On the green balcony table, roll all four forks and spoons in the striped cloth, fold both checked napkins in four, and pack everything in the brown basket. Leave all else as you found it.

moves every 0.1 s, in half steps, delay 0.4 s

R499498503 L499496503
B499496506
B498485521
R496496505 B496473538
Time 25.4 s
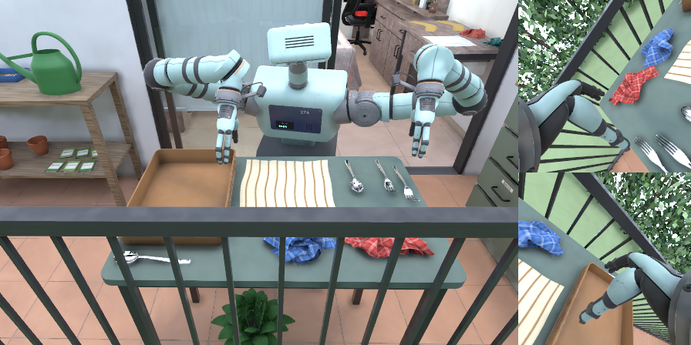C536 R482610431500600500476500403081t513490603i518589604m503590605e427582495 L599608430500600500524500597081t513510603i518411604m503410605e660603484

B495465549
B495463552
B496467547
B497477533
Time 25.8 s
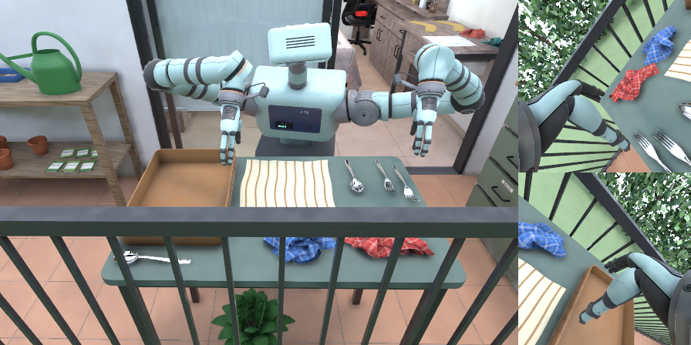C536 R485610429499600501482500402081t513490603i518589604m503590605e425582491 L602608436500600501518500598081t513510603i518411604m503410605e659602494

B499490514
hold
hold
hold
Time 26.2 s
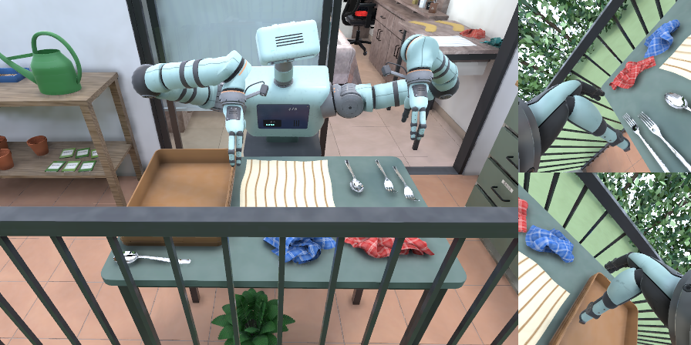C536 R488610428500600500496500400081t513490603i518589604m503590605e422582480 L603607451500600500505500600081t513510603i518411604m503410605e653603515

hold
hold
hold
hold
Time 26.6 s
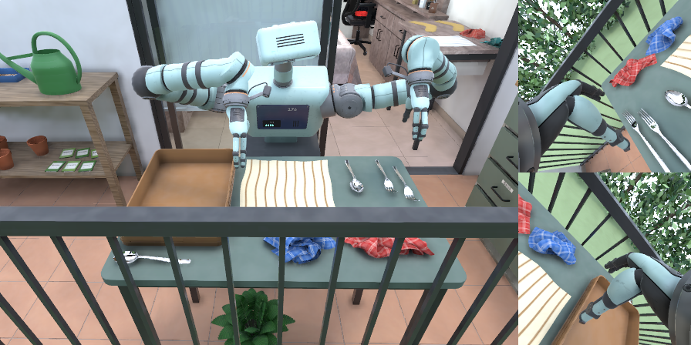C536 R490610427500600500496500400081t513490603i518589604m503590605e422582480 L605608451500600500504500600081t513510603i518411604m503410605e653603516

hold
hold
hold
Ri499500500m500494500
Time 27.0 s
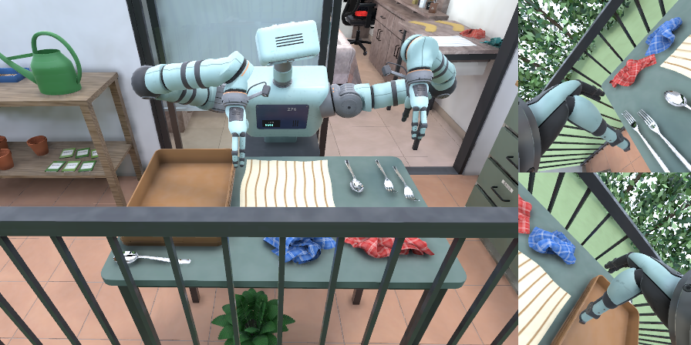C536 R489610427500600500496500400081t513490603i518589604m503590605e422582480 L604608451500600500504500600081t513510603i518411604m503410605e653603516

Ri497500500m500472495
Ri496500500m501453477
Ri496500500m502456463
Rm503475466
hold
Rm500498493
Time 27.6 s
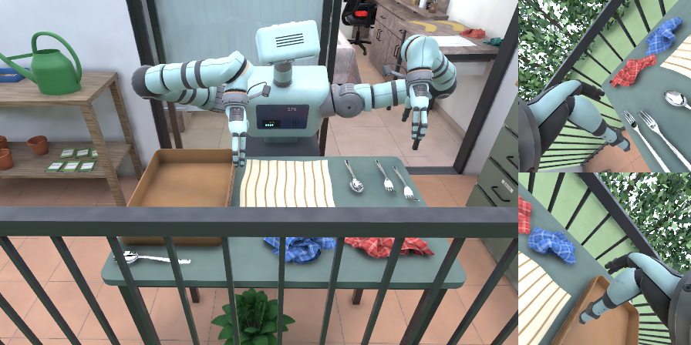C536 R489610427500600500496500400078t513490603i516589604m503572603e422582480 L604608451500600500504500600081t513510603i518411604m503410605e653603516

Rm500500495
hold
Ri501501500m500500501
Ri502502500m499504518
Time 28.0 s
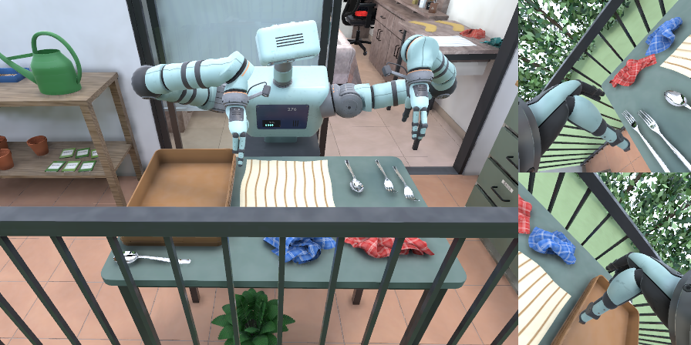C536 R489610427500600500496500400060t513490603i513588604m505537566e422582480 L604608451500600500504500600081t513510603i518411604m503410605e653603516

Ri504502500m498522536
Ri504501500m498544538
Rm499544524
Rm500529508
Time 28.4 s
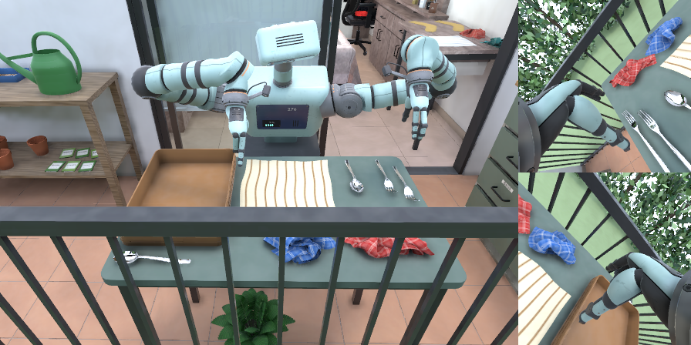C536 R489610427500600500496500400060t513489603i513588604m505536565e422582480 L604608451500600500504500600081t513510603i518411604m503410605e653603516

Rm500517500
hold
R492498498t500502501i500498501m500502499
R466504478t500504501
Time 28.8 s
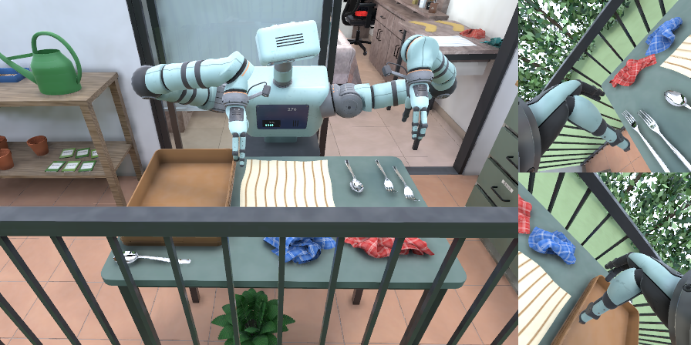C536 R489610427500600500496500400081t513489603i518589604m503578606e422582480 L604608451500600500504500600081t513510603i518411604m503410605e653603516

R437512455502500499500t500513503i500492502m500495500
R425516446t500504501i500496501
R426516448t500504500i500496500m500495500
R430516450501500502500i500497499m500495500
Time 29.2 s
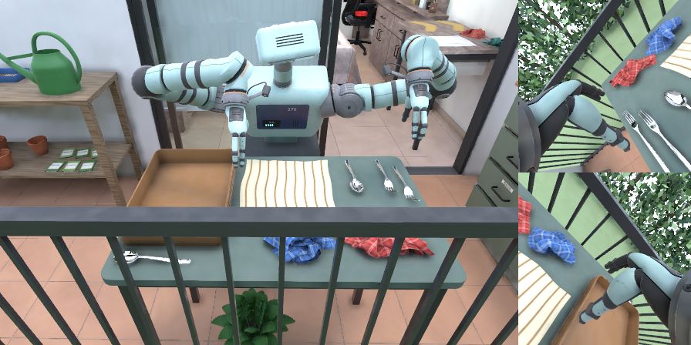C536 R488610426500600500496500400081t513490603i518588605m503587605e421583480 L604608451500600500504500600081t513510603i518411604m503410605e653603516

R434518453t500504500i500495500m500495500
R437518455500500500500t500507499i500496500m500495500
R440518456t500507499i500495500m500495500
R445520460500500500500t500507499m500495500
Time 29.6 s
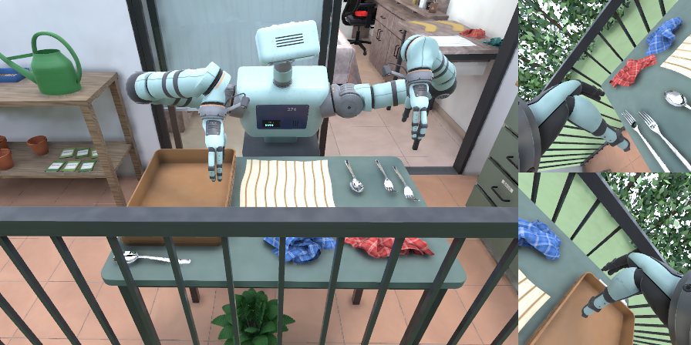C536 R472614414500600502496502400073t513497605i518582606m503582605e415588482 L604608451500600500504500600081t513510603i518411604m503410605e653603516

R448520465t500503500i500496500m500495500
R451520466500502500500t500504500i500496500m500495500
R453520470t500504500i500496500m500495500
R456522472500500500500i500496500m500495500
